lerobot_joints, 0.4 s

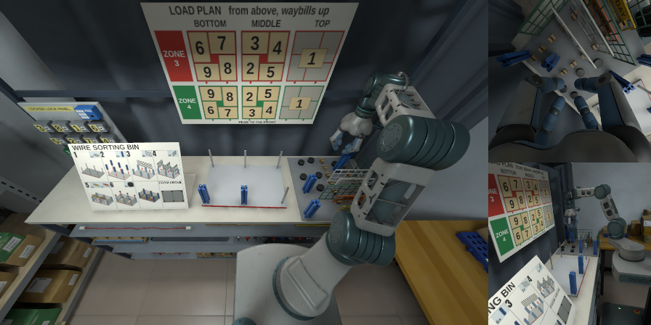R joints 55 -38 17 82 0 81 -113, 538 -249 1059, -1 0 -100, -11 99 0, 33, tips 0 -26 158, 25 0 157, 0 26 157, -25 0 157. Torso joints 581. Base. Camera 18 165 1549, 65 1 -76, 2 -100 0
{"j1.pos": 54.9, "j2.pos": -38.4, "j3.pos": 17.2, "j4.pos": 82.3, "j5.pos": 0.0, "j6.pos": 81.0, "j7.pos": -112.5, "grip.pos": 20, "thumb_x.pos": 0.0, "thumb_y.pos": -25.9, "thumb_z.pos": 157.6, "index_x.pos": 25.1, "index_y.pos": 0.0, "index_z.pos": 157.0, "middle_x.pos": 0.0, "middle_y.pos": 25.6, "middle_z.pos": 157.1, "ring_x.pos": -25.5, "ring_y.pos": 0.0, "ring_z.pos": 156.9, "t1.pos": 580.8, "forward.pos": 0.0, "left.pos": 0.0, "turn_left.pos": 0.0}

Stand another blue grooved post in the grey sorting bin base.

{"j1.pos": 54.4, "j2.pos": -30.8, "j3.pos": 25.5, "j4.pos": 70.3, "j5.pos": -1.8, "j6.pos": 84.3, "j7.pos": -118.0, "grip.pos": 21, "thumb_x.pos": 0.0, "thumb_y.pos": -26.4, "thumb_z.pos": 157.3, "index_x.pos": 25.8, "index_y.pos": 0.0, "index_z.pos": 157.3, "middle_x.pos": 0.0, "middle_y.pos": 26.4, "middle_z.pos": 157.3, "ring_x.pos": -26.2, "ring_y.pos": 0.0, "ring_z.pos": 157.1, "t1.pos": 580.8, "forward.pos": 0.0, "left.pos": 0.0, "turn_left.pos": 0.0}
